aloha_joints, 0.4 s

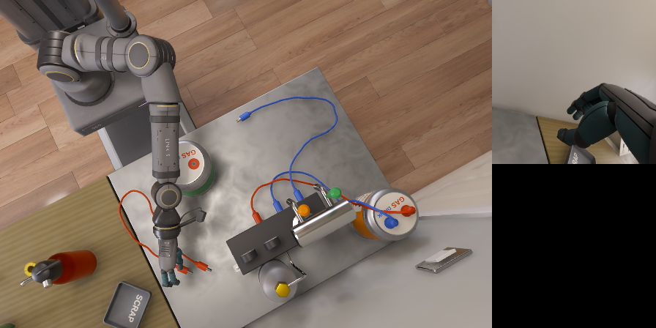R joints -60 68 -71 96 -44 0 126, 664 10 168, 55 -14 -82, 65 -55 53, 26, tips 13 20 104, 18 58 105, 3 59 105. Torso joints 549. Base. Camera 643 215 1146, -15 8 -99, 46 89 0
[-1.050, 1.185, -1.240, 1.679, -0.776, -0.008, 2.194, 0.32, 0.013, 0.020, 0.104, 0.018, 0.058, 0.105, 0.003, 0.059, 0.105, 0.549, 0.000, 0.000, 0.000]

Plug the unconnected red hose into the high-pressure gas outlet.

[-0.657, 0.916, -0.669, 1.452, -0.708, 0.322, 1.956, 0.33, 0.013, 0.020, 0.104, 0.018, 0.059, 0.105, 0.004, 0.059, 0.105, 0.549, 0.000, 0.000, 0.000]
